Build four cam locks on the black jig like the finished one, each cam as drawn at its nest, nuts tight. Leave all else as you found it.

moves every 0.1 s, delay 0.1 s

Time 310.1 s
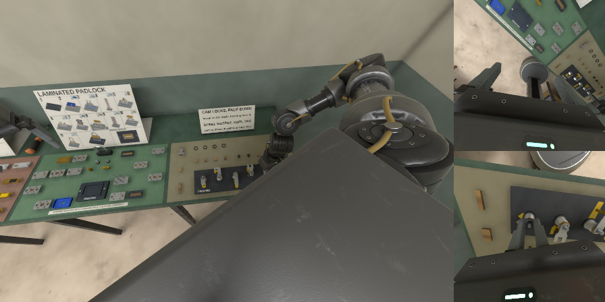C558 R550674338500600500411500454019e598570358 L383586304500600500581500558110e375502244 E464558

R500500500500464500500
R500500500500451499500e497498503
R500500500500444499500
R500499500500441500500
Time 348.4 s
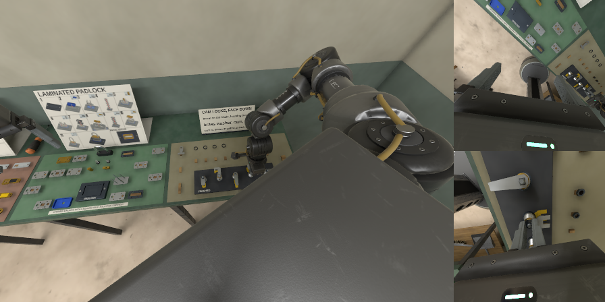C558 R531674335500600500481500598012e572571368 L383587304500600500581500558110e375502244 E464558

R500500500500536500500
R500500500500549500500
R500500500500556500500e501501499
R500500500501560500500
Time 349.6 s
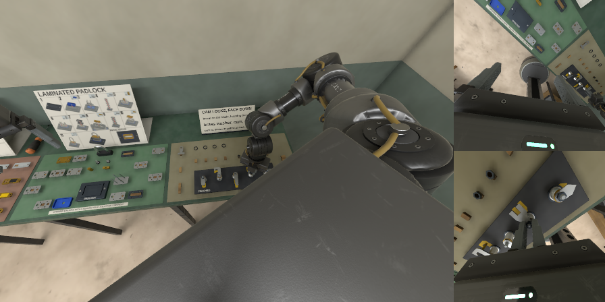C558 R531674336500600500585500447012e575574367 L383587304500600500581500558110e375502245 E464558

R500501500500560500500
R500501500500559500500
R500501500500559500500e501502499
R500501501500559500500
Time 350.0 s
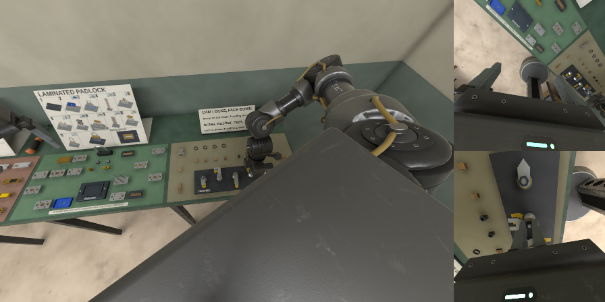C558 R531674335500600500514500401012e576575366 L383587304500600500581500558110e375502244 E464558

R500501501500560500500
R500501500500555500500
R500501500501545500500e501502500
R500501500500526500500
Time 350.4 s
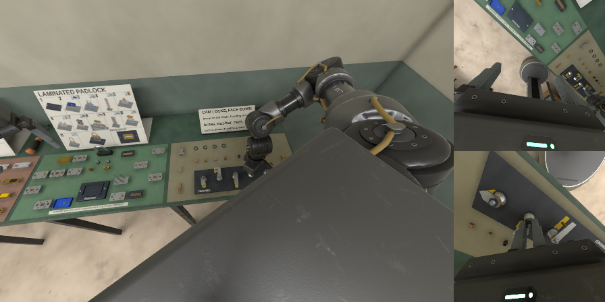C558 R531674335500600500436500423012e577576366 L383587304500600500581500558110e375502244 E464558

R500501500500510500500
hold
hold
R500501500500499500510
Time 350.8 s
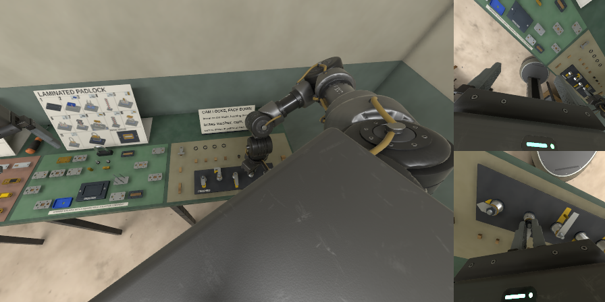C558 R531674336500600500425500434012e577576366 L383587304500600500581500558110e375502244 E464558

R500501500500499500507
hold
hold
R500499500500497500500
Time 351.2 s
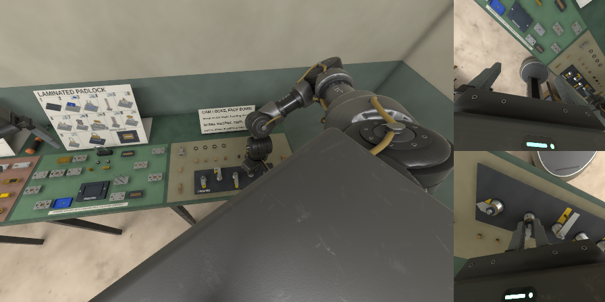C558 R531675335500600500425500434019e577576365 L383587304500600500581500558110e375502244 E464558

R500499500500482500500
R500500500500464500500
R500500500500451500500e498497502
R500500500500444500500
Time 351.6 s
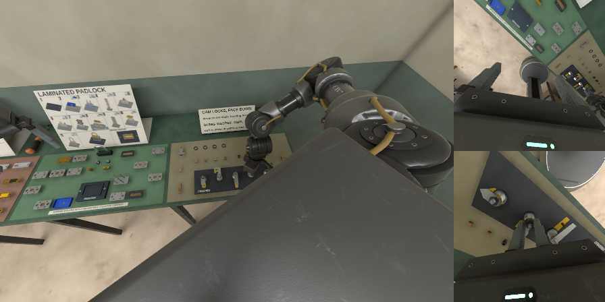C558 R531675336500600500453500412019e577576366 L383586304500600500581500558110e375502244 E464558

R500499500500440500500
R500500499500440500500e499498501
R500500499500440500500
R500500500500440500500e497496502
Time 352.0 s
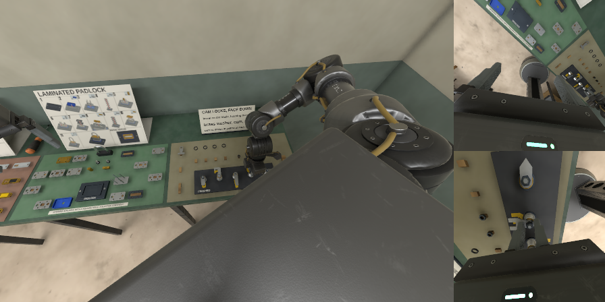C558 R531675335500600500537500407019e576575366 L383586304500600500581500558110e375502244 E464558

R500500500500440500500
R500500500500440500500
R500500500500440500500e498497502
R500499500500440500500
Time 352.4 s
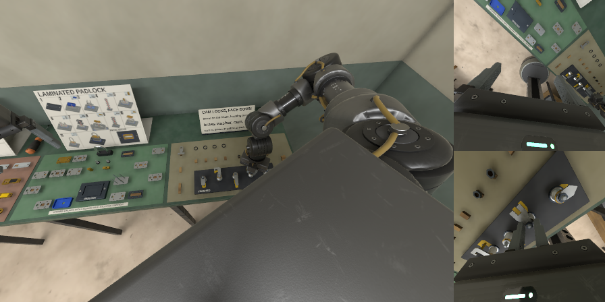C558 R531675335500600500595500470019e575574366 L383587304500600500581500558110e375502244 E464558

R500499500500440500500
R500500500500440500500e498498501
R500500500500441500500
R500500500500440500500e498496502
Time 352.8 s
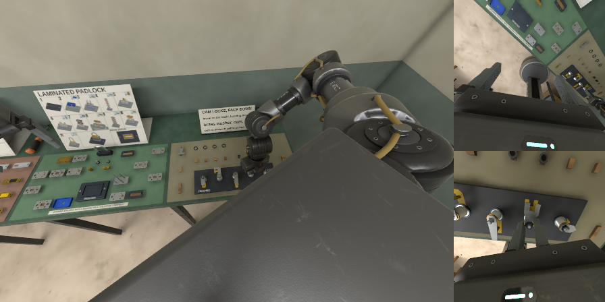C558 R531674336500600500577500563019e574573367 L383586304500600500581500558110e375502244 E464558

R500500500500440500500
R500500500500441500500
R500500499500446500500e499498502
R500499500500455500481
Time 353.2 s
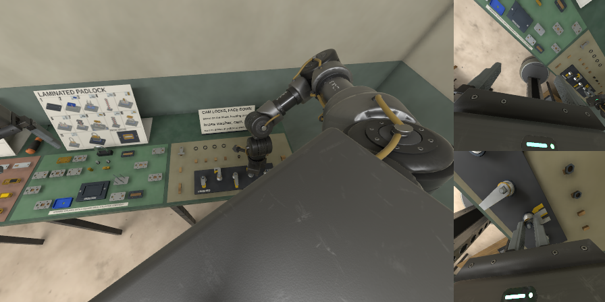C558 R531675335500600500504500600019e573572368 L383587304500600500581500558110e375502244 E464558

R500499500500473500500
hold
hold
hold
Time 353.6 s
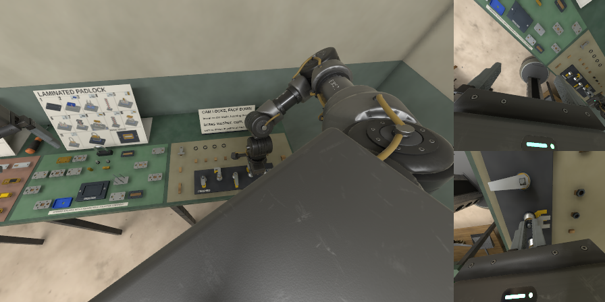C558 R531674335500600500480500598013e572571368 L383586304500600500581500558110e375502244 E464558

hold
R500500500500503500500
R500500500500518500500
R500500500500536500500e502500500
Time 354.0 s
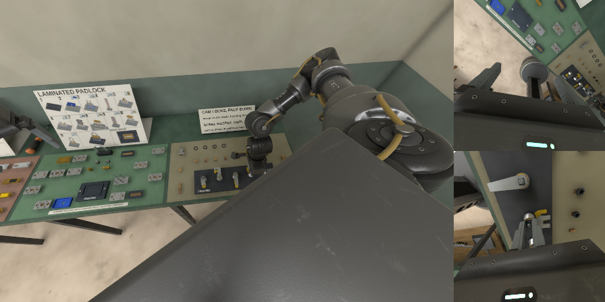C558 R531674335500600500484500599012e573572368 L383586304500600500581500558110e375502244 E464558

R500501500500549500500
R500501500500556500500
R500501500500560500500e504503499
R500501500500560500500
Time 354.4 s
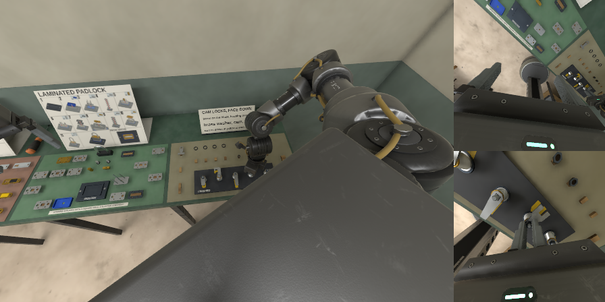C558 R531675336500600500555500583012e573573368 L383587304500600500581500558110e375502245 E464558

R500501500500559500500e501502499
R500501500501559500500
R500501500501560500500
R500501501500560500500e503502499
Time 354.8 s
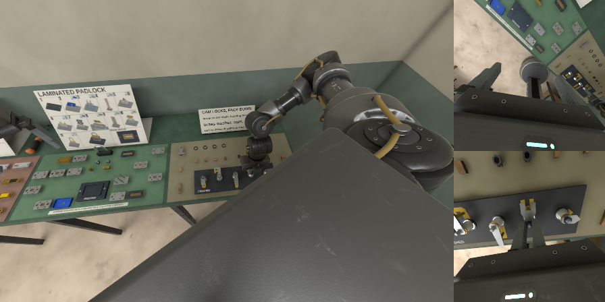C558 R531674335500600500599500511012e574573367 L383587304500600500581500558110e375502244 E464558

R500501501500560500500
R500501501500560500500
R500501500501560500500e502503499
R500501500501560500500
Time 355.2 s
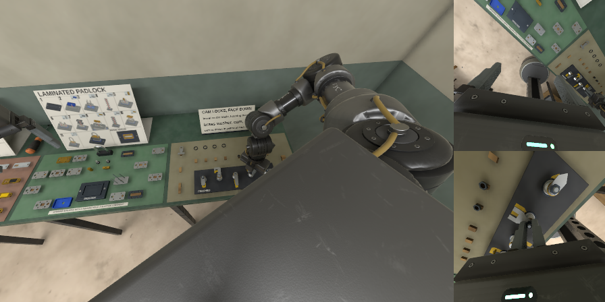C558 R531674335500600500563500423012e576575366 L383586304500600500581500558110e375502244 E464558

R500501500500560500500
R500501501500560500500e501502499
R500501501500560500500
R500501500500559500500
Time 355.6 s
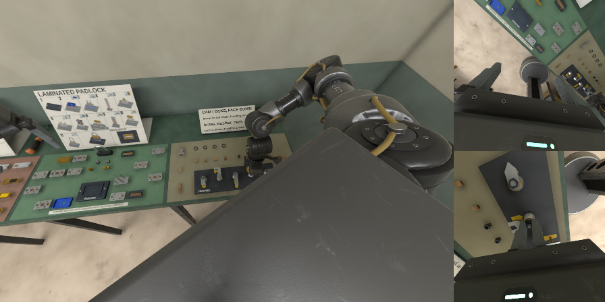C558 R531675335500600500491500400012e576576366 L383587304500600500581500558110e375502244 E464558

R500501500500554500500e502502499
R500501500500546500500
R500501500500526500500
R500501500500509500500
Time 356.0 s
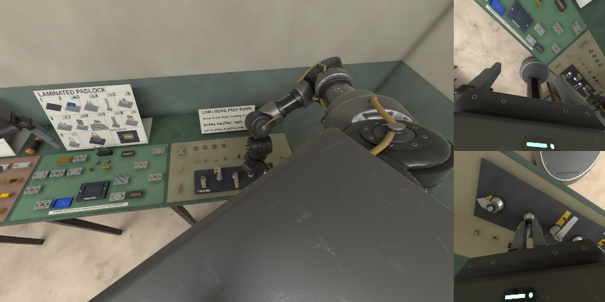C558 R531675335500600500428500431012e577576366 L383587304500600500581500558110e375502244 E464558

hold
R500501500500500500500
hold
R500501500500500500510
R500501500500499500507
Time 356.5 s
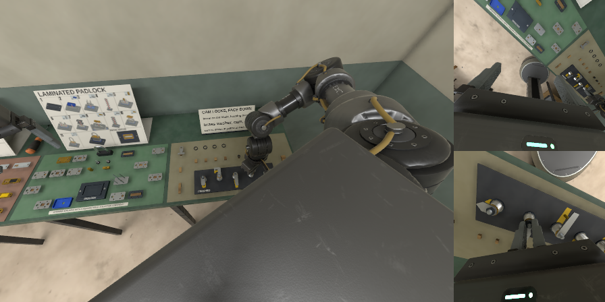C558 R531675335500600500425500434016e577577366 L383587304500600500581500558110e375502244 E464558

hold
hold
R501499500500497500500
R501499500500482500500
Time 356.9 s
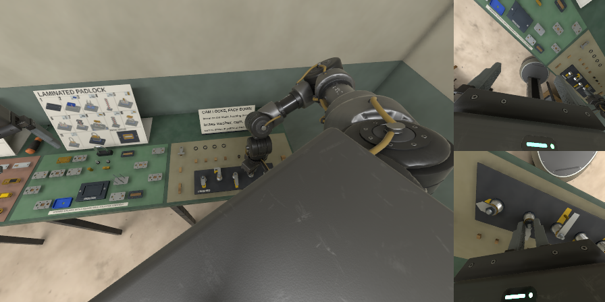C558 R531675335500600500426500432019e577577365 L383587304500600500581500558110e375502244 E464558

R500500500500464500500e498497502
R500500500500451500500
R499500500500444500500
R500500500500441500500
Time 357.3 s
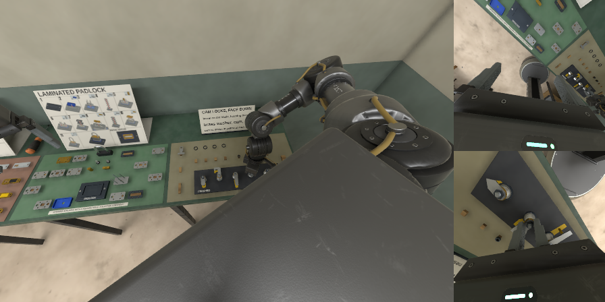C558 R531675336500600500473500404019e576576366 L383587304500600500581500558110e375502244 E464558

R500500500500440500500e498496502
R500500499500441500500
R500500500500440500500
R500500500500440500500e498497502
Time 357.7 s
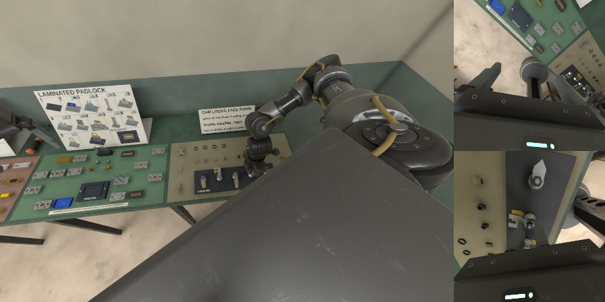C558 R531675335500600500556500417019e575575366 L383587304500600500581500558110e375502244 E464558

R500499500500440500500
R500499500500440500500
R500500500500440500500e499498501
R500500500500440500500
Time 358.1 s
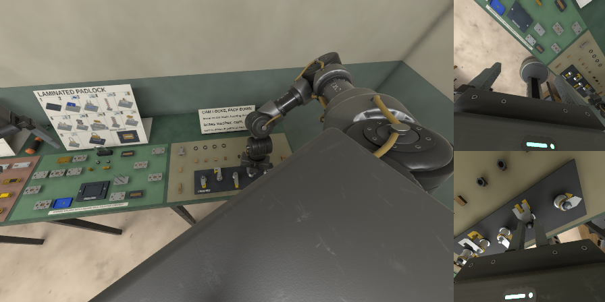C558 R531675336500600500600500492019e575574367 L383587304500600500581500558110e375502244 E464558

R500500500500440500500e497496502
R500500500500440500500
R500500500500440500500
R500500500500440500500
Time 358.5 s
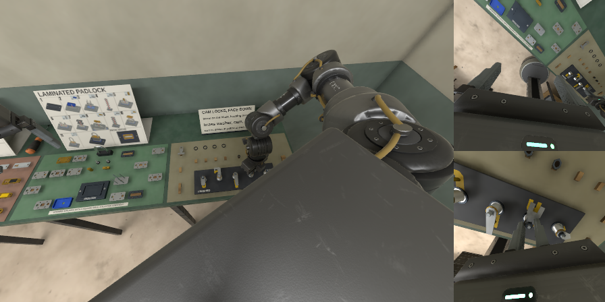C558 R531675336500600500570500572019e574573367 L383587304500600500581500558110e375502244 E464558

R500499499500441500500e497496502
R500499499500447500500
R500500500500455500481
R500500500500473500500
